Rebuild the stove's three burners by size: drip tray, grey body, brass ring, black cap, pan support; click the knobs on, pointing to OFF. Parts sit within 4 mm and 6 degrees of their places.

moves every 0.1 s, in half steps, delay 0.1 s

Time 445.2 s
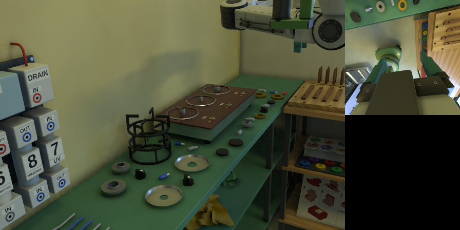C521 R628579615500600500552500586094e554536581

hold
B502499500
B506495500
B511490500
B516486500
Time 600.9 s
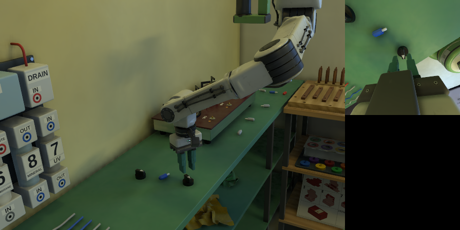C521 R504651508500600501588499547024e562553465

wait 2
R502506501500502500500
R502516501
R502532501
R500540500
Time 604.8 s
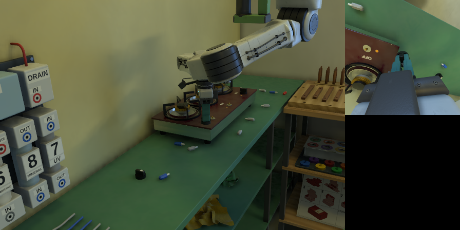C521 R526632572500600499493499400010e529557492

R526488576502558501500
R528500577500544500500
R526512576500530500500
R520516557500516500500
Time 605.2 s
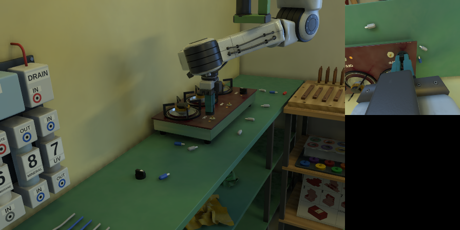C521 R532630589500600500453500412010e518557509

R512516533
R504510513
hold
hold
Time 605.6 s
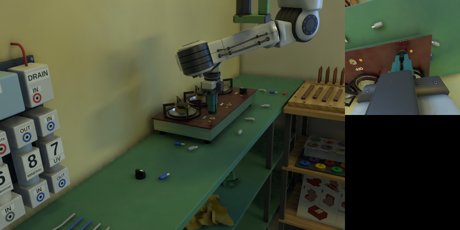C521 R535633597500600500447500415010e514560519

R500500500
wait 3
R500510500
R500522500
R500528500
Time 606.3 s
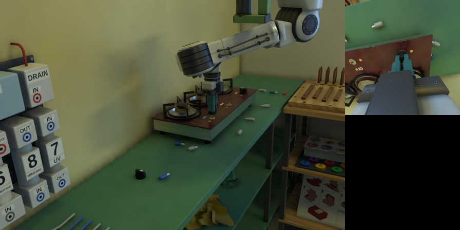C521 R534634597500600500447500415010e514561519

R500524500
R500514500
hold
R500502500
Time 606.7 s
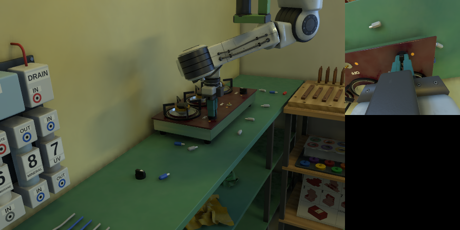C521 R534639597500600500447500415010e515563519

hold
R500504500
R500518500
R500530500
R500532500
hold
R500518500
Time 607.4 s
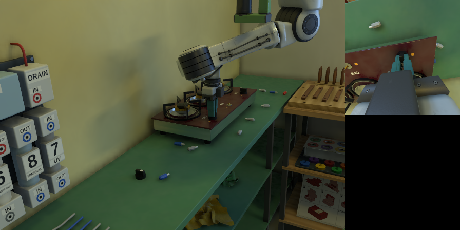C521 R535639597500600500447500415010e515564519

R500508500
R500500500
R500496500
hold
hold
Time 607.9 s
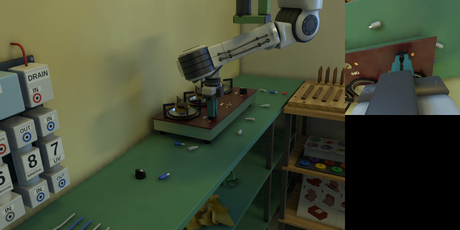C521 R535639597500600500447500415010e515564519

R499496502500500500510
hold
hold
hold
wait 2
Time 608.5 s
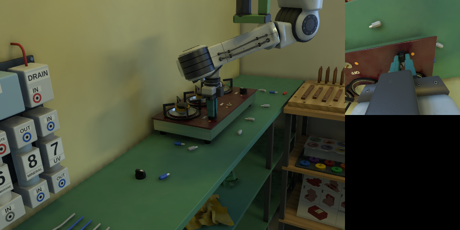C521 R534639597500600500447500415020e515564519

hold
hold
R501484498
R499470497
R487464487500496500500
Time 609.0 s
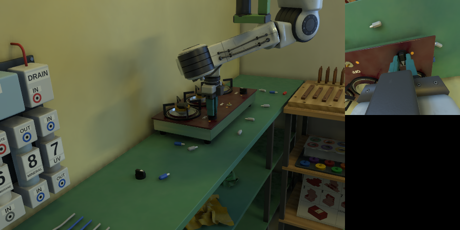C521 R534637597500600500447500415020e515563519

R472466470500488500504
R458478454500470500500e519476445
R448494447500452500500
R446504443500440500500
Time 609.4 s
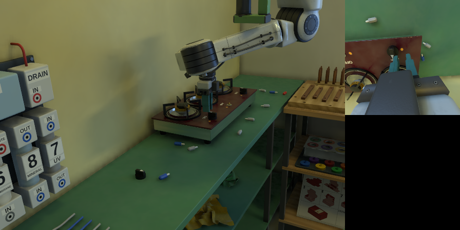C521 R527631590500600500461500408020e517558511

R449510445500436500500
R452512449500434500500
R453512451500432500500
R456512455500430500500
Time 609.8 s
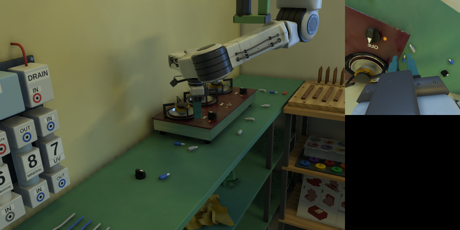C521 R516633579500600500509500400024e524560499

R457512456500430500500
R457510456499430502500e524510474
R459510457499428502500e522510478
R461512458500428500500e522512480
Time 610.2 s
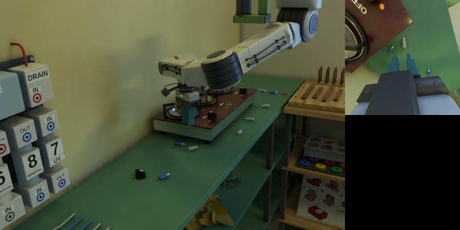C521 R507635569500600500558500419024e530563491

R461512458500428500500e522518482
R461512458500428500500e521520486
R460512460500430500500
R459512457500430500500
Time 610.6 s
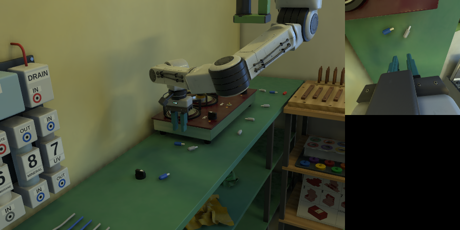C521 R498638560500600500592500461024e535567487

R461510458500428500500
R459510457499428502500
R459512457497430501500
R457512456500430500500e507510499
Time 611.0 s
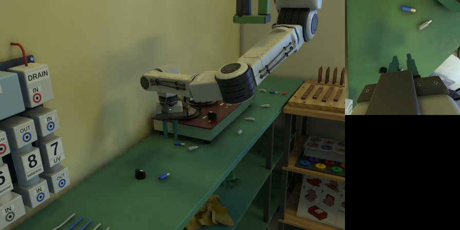C521 R489641550500600500599500513024e539571485

R456512455500430500500
R455510452500432500500
R453512451500434500500
R448516447499436502500
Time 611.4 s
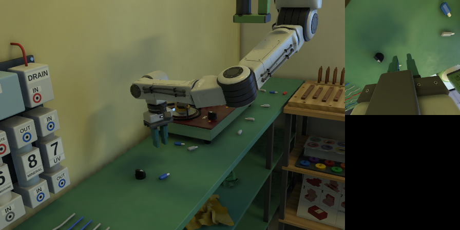C521 R480643540501600500579499561024e540574486

R446520443499440502500e493506510
R443522440500454500500
R446524443500468500500
R458522459499484502500
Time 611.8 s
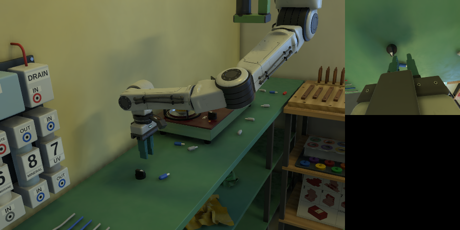C521 R468648528501600500549499587024e539576488

R473516473
R488508487
hold
R500498500500500500500
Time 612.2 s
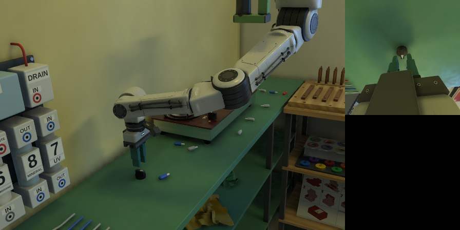C521 R463651523500600500545500589024e537577490

hold
hold
R500500500
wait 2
R500506500500504500500
R500516500500506500500
R500530500500506500500
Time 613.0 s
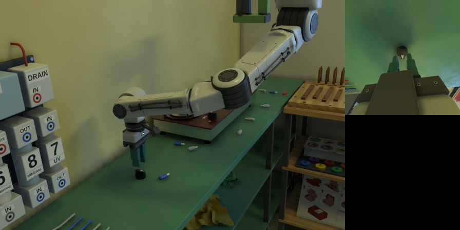C521 R462652523500600500546500589024e537577491

R498540499500506500500
R501536498
R500526500499500502475
R500512500499500502500
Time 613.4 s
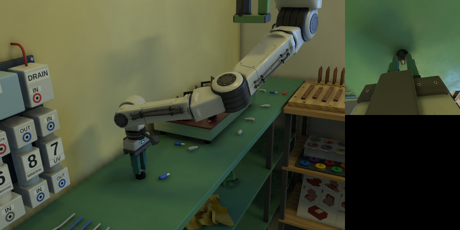C521 R462659523501600500550499587024e537581493

R502506501
hold
R500500500
hold
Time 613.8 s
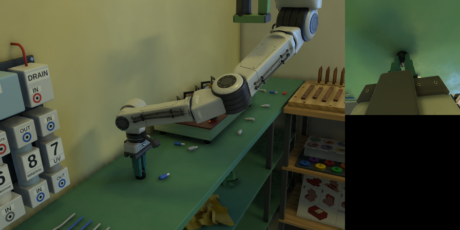C521 R462661523500600500550500587011e537582493

hold
hold
hold
R500484500e496486494
R503468504
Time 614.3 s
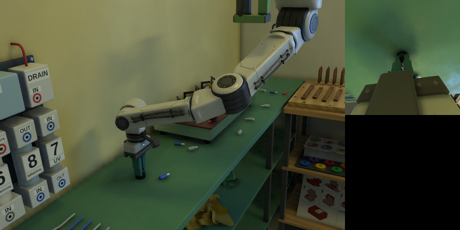C521 R462661523500600500550500587010e537582494

R518458518500504500500
R536454540501510498500
R551454559500524500500
R559460570500538500500e509486482
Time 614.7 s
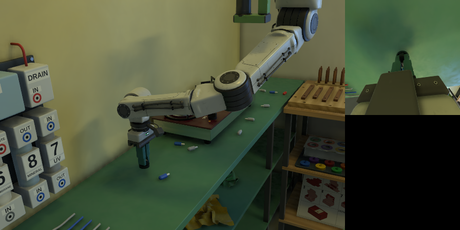C521 R467652529500600500555500584010e538578490

R561466574501546498500e501484489
R560468571501552498500e496484494
R559470570501556498500
R556470566500558500500
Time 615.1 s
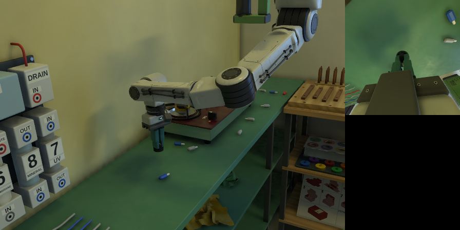C521 R479645542499600500577500564010e539575487

R554470566500560500500
R553470563498560499500
R551470559499560497500e478478512
R551470559501562498500e474472516
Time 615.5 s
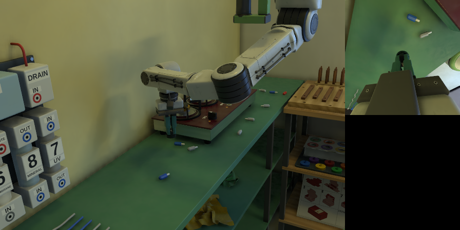C521 R492638558500600499598501518010e537572488

R549470558500562500500
R549472558500564500500
R549470558501564498500
R549470558501562498500
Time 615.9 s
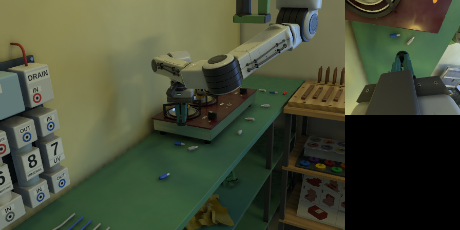C521 R503632570500600500596500471010e531566492

R547470557500562500500
R548472556500564500500
R549474558500564500500e464474545
R549476558501564498500
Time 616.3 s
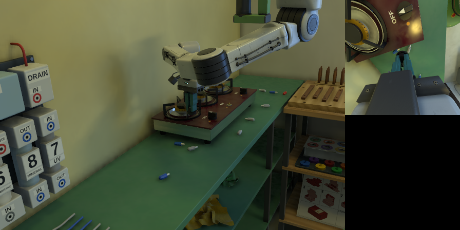C521 R512626581500600500576500435010e524563500

R551480559501564498500
R551486559500562500500
R552492562500562500500
R553498563501562498500
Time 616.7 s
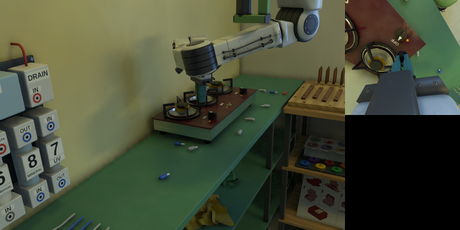C521 R523622594500600500537500407010e516559512

R555506564503562499500
R556510566502560501500e477500585
R557514569500556500500e479498595
R559518570500554500500
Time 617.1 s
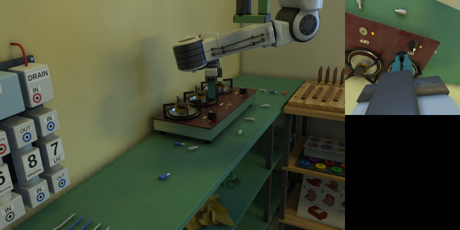C521 R536623610500600500486500401010e511559529

R561522574500552500500
R565524575500546500500
R563526575500532500500
R559528570503516499500
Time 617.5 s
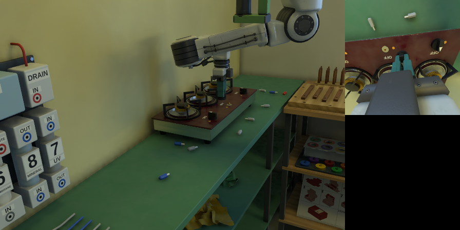C521 R548628624500600499454499411010e509561552

R544526551503506499500
R526518529
R512510513
hold
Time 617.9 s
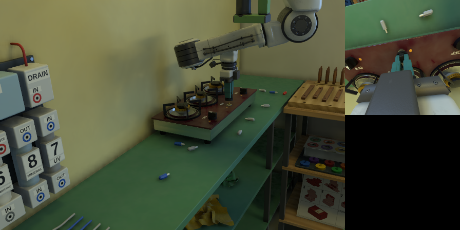C521 R558633635500600500448500415010e512566567

hold
hold
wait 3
R500510500
R501522498499500502500
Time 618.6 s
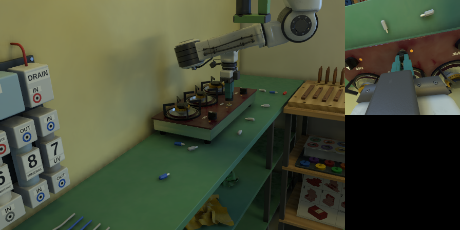C521 R558634636500600500448501415010e512566567

R501526498
R500524500e502506501
R500516500
hold
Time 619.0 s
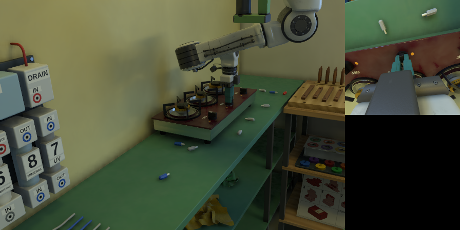C521 R558639636500600500448500415010e513569567

hold
R500518500
R500530500
R500532500
R501528498
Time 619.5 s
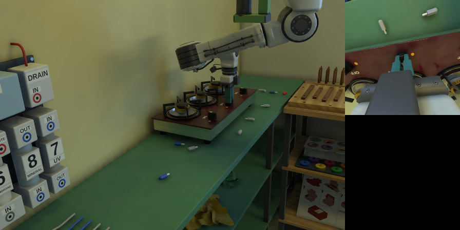C521 R558639636500600500448500415010e513569568

R501518498
R501508498
R501500498
R500496500
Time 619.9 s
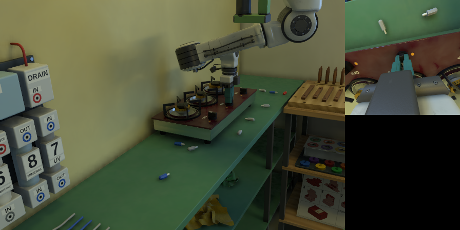C521 R558639636500600500448500415010e513569568

hold
hold
R500496500500500500510
hold
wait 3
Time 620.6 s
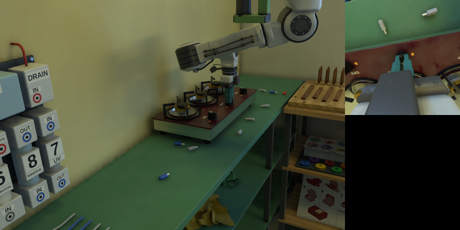C521 R558639636500600500448500415015e513569567

hold
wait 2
R501488498
R503474499
R506454496
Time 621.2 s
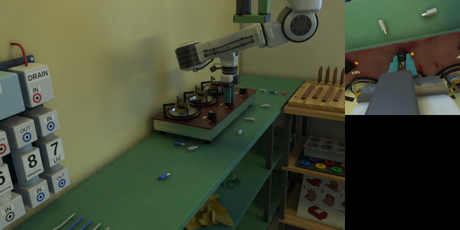C521 R558638635500600500448500415020e513568567

R516438490500500500539
R533424479e492460507
R549420469e494460512
R555430467e496466516
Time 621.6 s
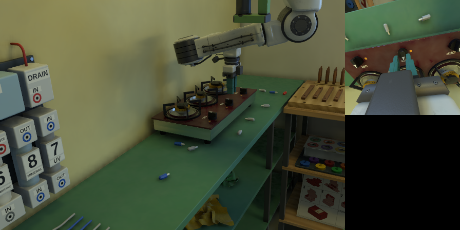C521 R562625633500600500448500415020e511562568

R548444471
R533460479
R521476486
R510488494
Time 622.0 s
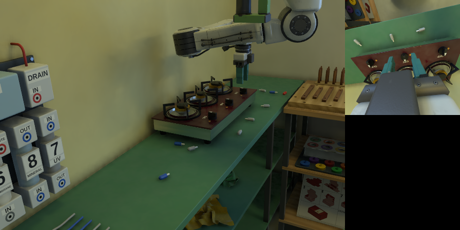C521 R572613627500600500448500415051e511556571

hold
hold
hold
hold
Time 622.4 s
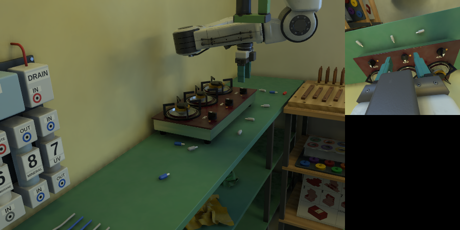C521 R573611626500600500448500415059e511555572

hold
hold
hold
R500500500
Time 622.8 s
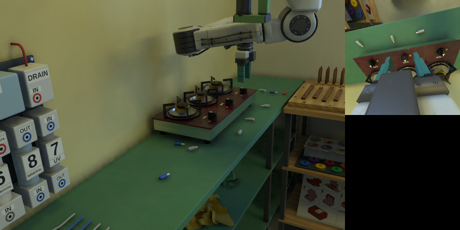C521 R573611626500600500448500415059e511555572

hold
hold
hold
hold
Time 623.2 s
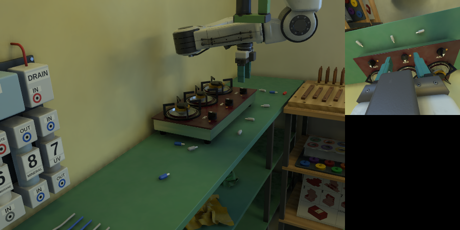C521 R573611626500600500448500415059e511555572

done
